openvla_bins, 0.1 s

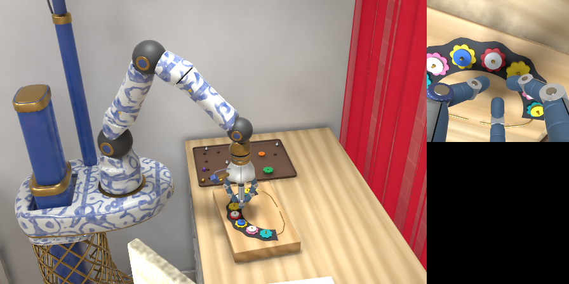R 86 181 1510, 4 86 51, 1 -52 86, 25, tips 0 -20 146, 18 10 147, -18 10 146. Base. Camera 1871, -4 -86 -52

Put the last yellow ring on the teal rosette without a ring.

123 120 143 128 134 132 44 128 128 128 128 128 128 128 128 128 128 128 128
